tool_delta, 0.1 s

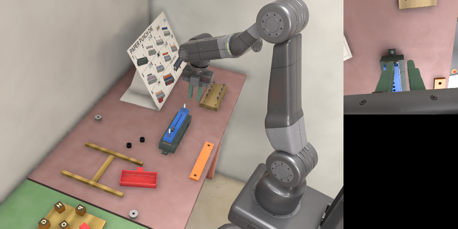R 147 791 1045, 0 100 -1, 93 0 -37, 22. Base. Camera 908, 5 65 76, 100 -7 0

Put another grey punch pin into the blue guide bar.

R552507508500501500500 B500500500
